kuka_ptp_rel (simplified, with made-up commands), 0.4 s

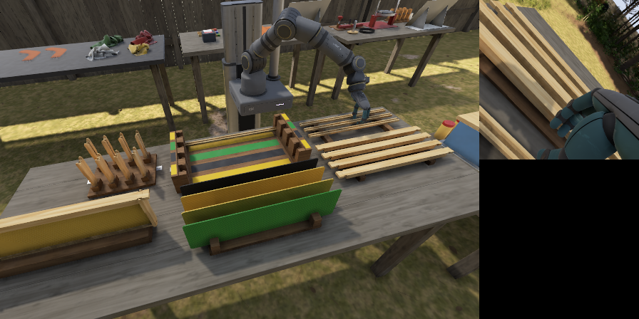R joints -20 41 36 90 -73 50 92, 478 339 80, 1 -1 -100, 100 -1 1, 27, tips 13 20 104, 18 59 106, 3 59 105. Torso joints 483. Base. Camera 1129 -328 613, -71 16 -69, 25 97 -3

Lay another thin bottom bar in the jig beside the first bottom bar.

PTP_REL {A1 -1.32, A2 1.93, A3 -0.75, A4 -0.43, A5 -1.39, A6 -0.62, A7 1.69}
GRIP(27.2)
